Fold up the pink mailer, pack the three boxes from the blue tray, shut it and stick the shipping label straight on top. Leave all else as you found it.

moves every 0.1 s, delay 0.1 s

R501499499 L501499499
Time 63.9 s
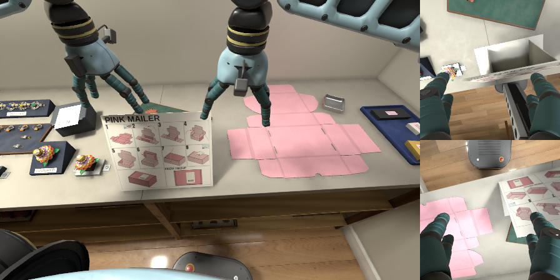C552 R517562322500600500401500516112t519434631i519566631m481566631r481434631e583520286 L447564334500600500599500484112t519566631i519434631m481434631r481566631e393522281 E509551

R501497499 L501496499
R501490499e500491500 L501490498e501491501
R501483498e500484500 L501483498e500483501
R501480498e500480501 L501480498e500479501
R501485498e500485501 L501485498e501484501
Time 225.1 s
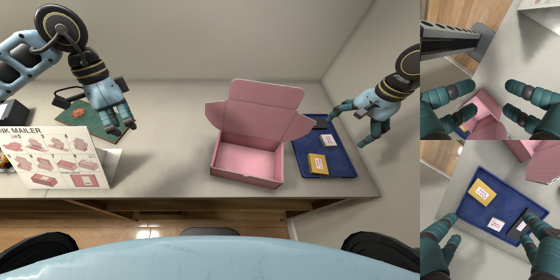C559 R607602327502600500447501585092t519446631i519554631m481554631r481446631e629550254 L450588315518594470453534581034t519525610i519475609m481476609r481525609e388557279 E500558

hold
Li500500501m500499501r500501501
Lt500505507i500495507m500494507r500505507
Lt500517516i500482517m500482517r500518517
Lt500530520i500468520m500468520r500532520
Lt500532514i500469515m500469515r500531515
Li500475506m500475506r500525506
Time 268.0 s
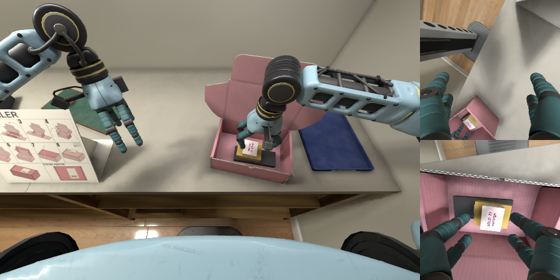C559 R538603317502600502400502496056t519464631i519536631m481535631r481464631e608553291 L450588315518594470453534581112t519566631i519434631m481434631r481566631e388556279 E500558

R508476491502463497500e505486496
R508481492502462497500
R509484492501462496500
R509485492501462496500
R509484492502462496500
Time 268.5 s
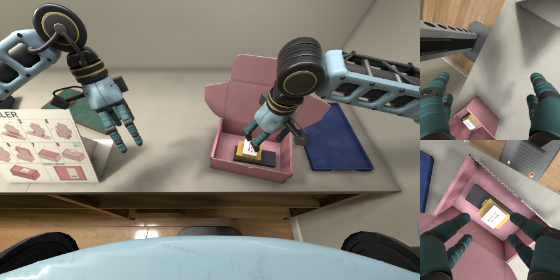C559 R541595315504600506417507445056t519464631i519536631m481535631r481464631e611549288 L450588315518594470453534581112t519566631i519434631m481434631r481566631e388556279 E500558

R508484492502463497500
R509485492502463497500
R509485493502462497500
R509485493502462497500
R507487494501469497500
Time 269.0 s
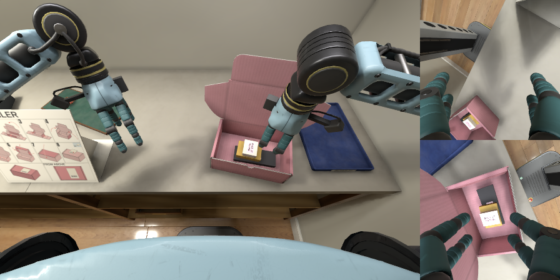C559 R545588312503599512462513408056t519464631i519536631m481535631r481464631e615547284 L450588315518594470453534581112t519566631i519434631m481434631r481566631e388556279 E500558

R504492496501482498500
hold
hold
hold
hold
hold
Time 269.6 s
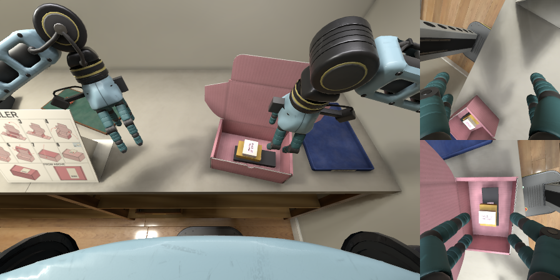C559 R546586311503599514478514404056t519464631i519536631m481535631r481464631e616546282 L450588315518594470453534581112t519566631i519434631m481434631r481566631e388556279 E500558

R501500498
hold
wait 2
B496500496
B484500483
B469501467
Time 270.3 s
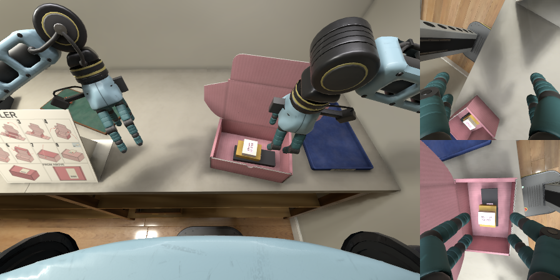C559 R546587310503599513478513403056t519464631i519536631m481535631r481464631e617546280 L450588314518594470453535581112t519566631i519434631m481434631r481566631e389556277 E500558

B456502454
B449502447
B449502447
B456502454
B469501467
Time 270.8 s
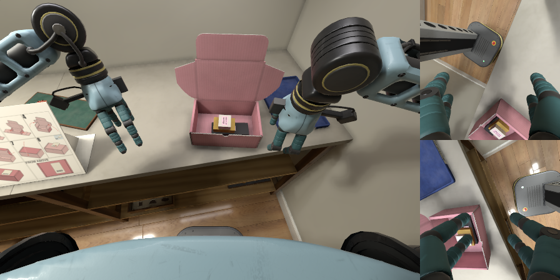C558 R546586311503599514478515404056t519464631i519536631m481535631r481464631e616547284 L450588315517594471453534581112t519566631i519434631m481434631r481566631e387557281 E500558

B486500484
hold
hold
hold
hold
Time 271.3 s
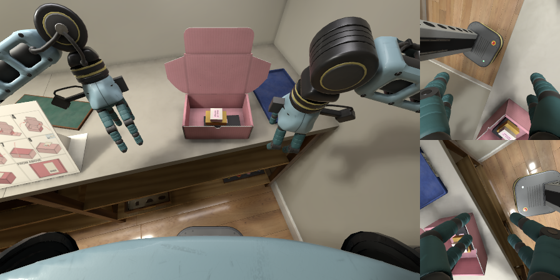C559 R546587311503599513477513404056t519464631i519536631m481535631r481464631e617546281 L450588315518594470453535581112t519566631i519434631m481434631r481566631e388556278 E500558

hold
hold
hold
hold
R502491521501497500500t500509500i500490500m500491500r500509500 L510490518507507502500t500491500i500510500m500510500r500490500e511490516
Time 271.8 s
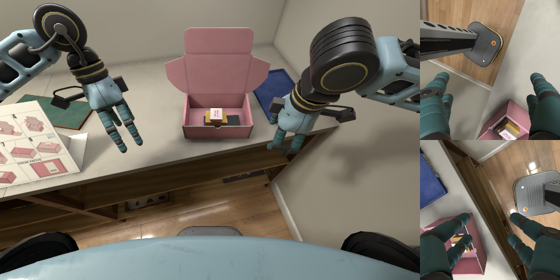C559 R546587311503599514478514404056t519464631i519536631m481535631r481464631e616546282 L450588315518594470453534581112t519566631i519434631m481434631r481566631e388556279 E500558

R505482541501493500500t500512500i500488500m500488500r500512500 L519480536515515504500t500488500i500512500m500512500r500488500e522475530
R507476556501491500500t500511500i500488500m500489500r500511500 L526473549520520506500t500489500i500511500m500512500r500488500
R508475561502490500500t500503499i500495499m500495499r500505499 L528472553522521506500t500490499i500510499m500511499r500489499e531468531
R508474561503490500500t500503500i500497500m500497500r500504500 L528472553522521506500t500490500i500511500m500511500r500489500e533466527
R507474560503490500500t500503500i500497500m500496500r500503500 L526472552522520506500t500489500i500511500m500512500r500488500e532467522
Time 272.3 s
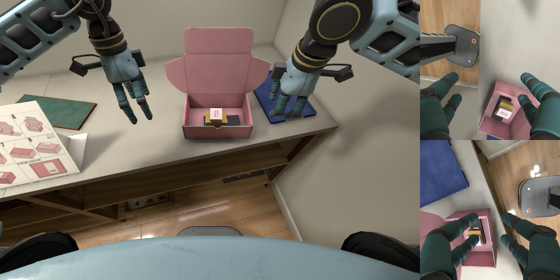C559 R548577334501599515490515402032t519476631i519524630m481524631r481476630e611544288 L460578336505600493476508597082t519548631i519450631m481451631r481549631e400544292 E500558

R506476559503491500500t500506499i500492499m500492499r500508499 L525473551521519505500t500489500i500511500m500512500r500488500e532475519
R504479560502492501500t500501500i500499500m500498500r500502500 L523477553519518503500t500489500i500511500m500512500r500488500
R499489562501495504500t500499501i500501501m500502501r500499501 L519488558512512498500t500489500i500511500m500512500r500488500
R494499564499498507500m500503501r500497501 L514499562505505494500t500488500i500511500m500512500r500488500
R490506565499500509500 L511506565500501491500t500488500i500512500m500512500r500488500
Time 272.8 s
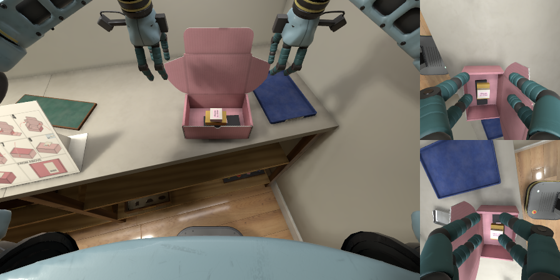C559 R549570362495599514499514401028t519478631i519522631m481521631r481479631e597541298 L470570362505599513499487599049t519531632i519466632m481468631r481532631e416537301 E500558

R490508561499501509500m500501500 L509508561499499490500t500494500i500511500m500505500r500495500
R493506541500501507500 L506506541500499493500t500496500i500506500m500506500r500494500
R496502518 Lt500497499i500503499m500503499r500497499
Lt500493498i500507498m500509498r500491498
Lt500499500i500502500m500501500r500498500
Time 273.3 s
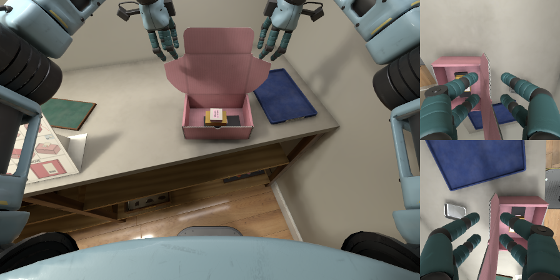C559 R546573378486598512497511401028t519478632i519522631m481522631r481478631e583541304 L472572378513598512497488599026t519520630i519478631m481479630r481521630e430538305 E500558

L499500498
R500503500 L500503500m500498501r500502501
R498513499 L501513499
R497524497499500500500e502508501 L503524497499500500500
R496532496 L504532495
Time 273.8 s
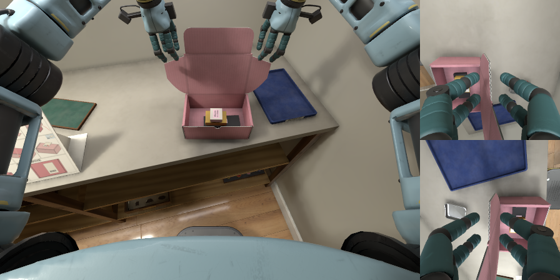C559 R546577378486598512497511401028t519478632i519522631m481522631r481478631e584542304 L473577378513598512496488599029t519522631i519477631m481478631r481522631e429540306 E500558

R496532496 L504533495
R497522497 L503522497
R498510498 L501510498
hold
hold
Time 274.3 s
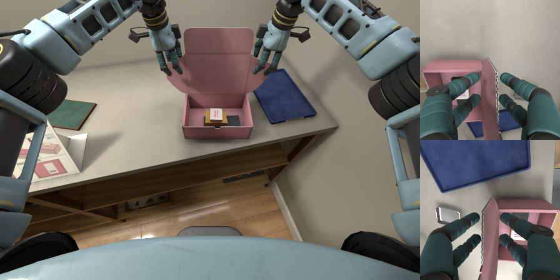C559 R545586378486598511497511401028t519478632i519522631m481522631r481478631e586546304 L474586377513598511497489599029t519522631i519477631m481478631r481522631e428544306 E500558

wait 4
R500499498 L500499498
hold
hold
L499499498
hold
hold
Rt500506500i500495500m500495500r500505500 Lt500495500i500506500m500505500r500495500
hold
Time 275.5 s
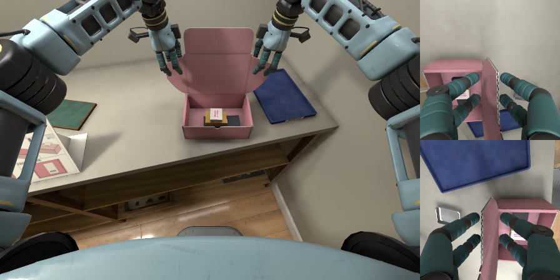C559 R545586378486598511497511401028t519478632i519522631m481522631r481478631e586546304 L474586377513598511497489599028t519522631i519477631m481478631r481522631e427544306 E500558

Rt500506500i500494500m500495500r500505500 Lt500494500i500506500m500505500r500495500
Rt500506500i500494500m500495500r500505500 Lt500494500i500506500m500505500r500495500
Rt500506500i500495500m500495500r500505500 Lt500495500i500506500m500505500r500495500
Rt500506500i500494500m500495500r500505500 Lt500494500i500506500m500505500r500495500
Rt500507500i500494500m500495500r500505500 Lt500494500i500506500m500505500r500495500
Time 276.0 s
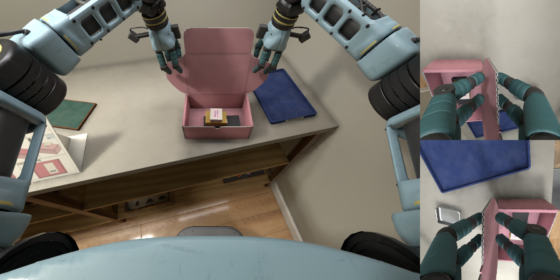C559 R545586378486598511497511401008t519489632i519513631m481514631r481486631e586546304 L474586377513598511497489599008t519512631i519488631m481486631r481513631e427544306 E500558

Rt500507499i500494500m500495500r500505500 Lt500494500i500506500m500505500r500495500
Ri500494500m500495500r500505500 Lt500494500i500506500m500505500r500495500
Rt500501500i500499500m500495500r500505500 Lt500499500i500501500m500505500r500495500
Rt500501499m500499500r500505500 Lt500500499m500505500r500495500
Rt500506497i500492496m500494497r500505497 Lt500494497i500508496m500505497r500494497
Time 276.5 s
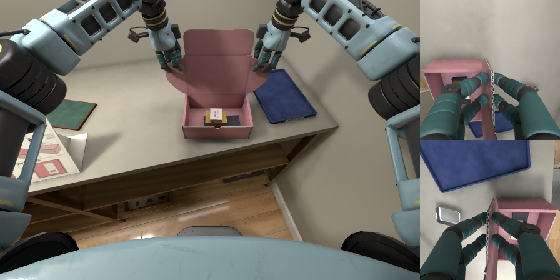C559 R545586378486598511497511401001t519493632i519510632m481509632r481492632e586546304 L474586377513598511497489599001t519508632i519491632m481492632r481508632e427544306 E500558

Rt500510495i500485493m500488494r500510494 Lt500489495i500515493m500511494r500489494
Rt500512494i500481491m500483491r500514492 Lt500487494i500519490m500516491r500484491
R500499498500500499500m500484492 Li500518491r500485492
Ri500483492m500485493 L500499498
hold
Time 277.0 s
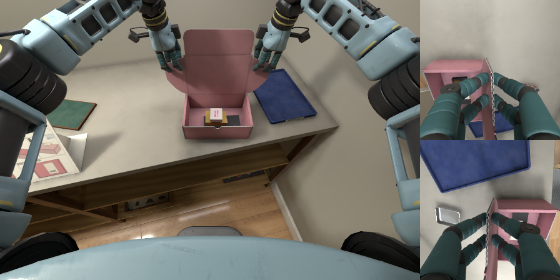C559 R545586378487599511498511401000t519494631i519508631m481508631r481493630e586546304 L474586377513598511497489599000t519506631i519492631m481493631r481507631e428544306 E500558

hold
R500499496500505500500 L500499496500494500500
R499499491500516500500 L501499491499484500500
R498498487500525500500 L502499486499475500500
R497498484499529500500 L503498484499471500500
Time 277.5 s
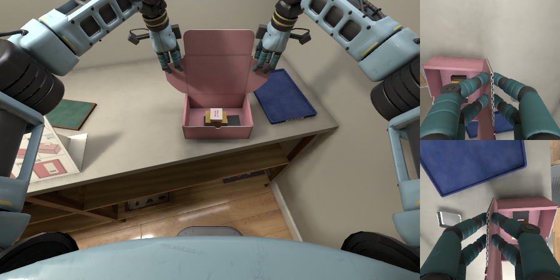C559 R545586375489599513482511402000t519494631i519508631m481508631r481494630e588547303 L474586375511599512481490598000t519506631i519493631m481493631r481507631e425544305 E500558

R496499484499530501500 L503499484499470499500
R495500484499530502500 L504500484499470498500
R495500485500530503500e508501496 L505500485500470496500
R494500486500530504500e508499496 L506500486500470495500
R494500486500530506500 L506500486500470494500
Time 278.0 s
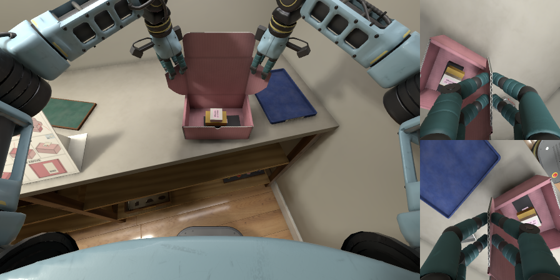C559 R543586369493598517439509421000t519494631i519507631m481508631r481494630e593547301 L476585369507598516438492578000t519506631i519493631m481492631r481507631e421544304 E500558

R493501486500530507500 L507501486500470494500
R493503487501529508500 L507503487501471493500
R492502488502529509500 L508502489502471491500
R492502489502529509500 L508502489503471490500
R491502489503529510500 L508502489503471490500
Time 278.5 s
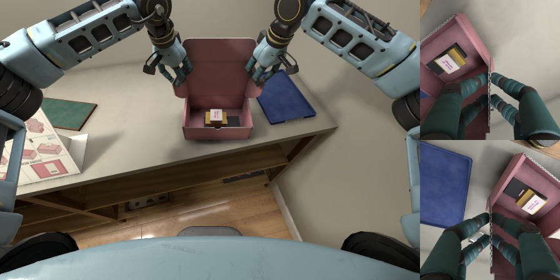C559 R540588364491597522410501457000t519494631i519508631m481508631r481494630e598550298 L479588364510597522409499542000t519506631i519493631m481493631r481506631e416546302 E500558

R491502490503528511500 L508502490503472489500
R491502491504528511500 L508502491504473488500
R492502492505527512500 L508502492505473488500
R491502493506527512500e510504493 L508502493505473488500
R493502494505522510500 L507502494504478490500e496504498
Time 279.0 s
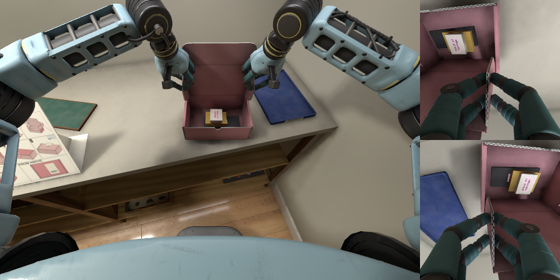C559 R536588361486592536401484503000t519495630i519508631m481508631r481494630e602553295 L483588361514593535401516496000t519506631i519492631m481492631r481506630e412548300 E500558

R495501496502513506500 L504501496503487494500
hold
R499500499500501501500
hold
Lt500490496
R500501496503498502500t500508497i500485493m500487494r500509496 L500501496503501498500t500492497i500515493m500513494r500489495
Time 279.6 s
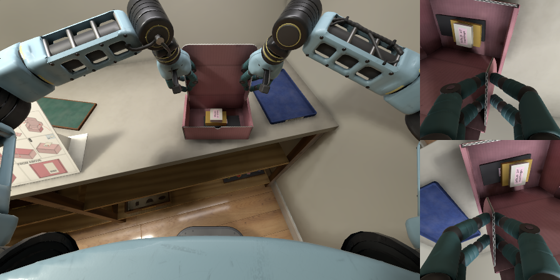C559 R535588361486592538402480510000t519495630i519508632m481508631r481494630e603552295 L484588360514592537403520489000t519506630i519492631m481492631r481506630e411548300 E500558

R501505492509497506500t500507498i500488494m500490495r500507497 L499504492509502494500t500494498i500513494m500511495r500492496
R501507488514495509500t500506498i500489495m500491496r500505498 L499507488514504491500i500511495m500509495r500493497
R502509486516495511500t500505498i500490495m500492496r500504498 L498509486516505489500t500495499i500510496m500508496r500494498
R502510486516494510500i500491496m500493496r500503499 L498510486516506490500t500496499i500509496r500495498
R502511486516492509500t500504498 L498511486516508491500m500508497r500496498
